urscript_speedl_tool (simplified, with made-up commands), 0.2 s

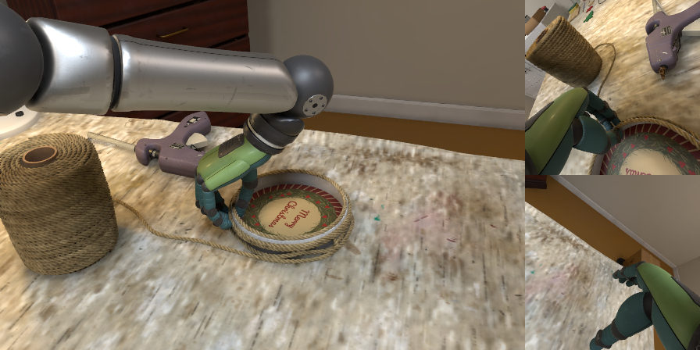R 276 250 431, 0 100 0, 42 0 91, 96, tips 15 -12 123, 21 106 124, 4 106 125, -13 107 122, -28 104 102. L -67 430 551, 1 100 2, 100 -1 -1, 5, tips 15 -36 124, 21 -56 126, 4 -55 125, -13 -50 122, -28 -52 109. Camera 454, -3 56 83, 100 5 0

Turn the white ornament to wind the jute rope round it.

right: speedl(in_tool([0.000, 0.000, 0.000, 0.00, 0.00, 0.00]), a=5)
right: rq_move(0)
right: set_thumb([0.000, 0.000, 0.000])
right: set_index([0.000, 0.000, 0.000])
right: set_middle([0.000, 0.000, 0.000])
right: set_ring([0.000, 0.000, 0.000])
right: set_little([0.000, 0.000, 0.000])
left: speedl(in_tool([-0.022, 0.001, 0.000, 0.02, -0.03, -0.27]), a=5)
left: rq_move(255)
left: set_thumb([0.000, 0.000, 0.000])
left: set_index([0.000, 0.000, 0.000])
left: set_middle([0.000, 0.000, 0.000])
left: set_ring([0.000, 0.000, 0.000])
left: set_little([0.000, 0.000, 0.000])
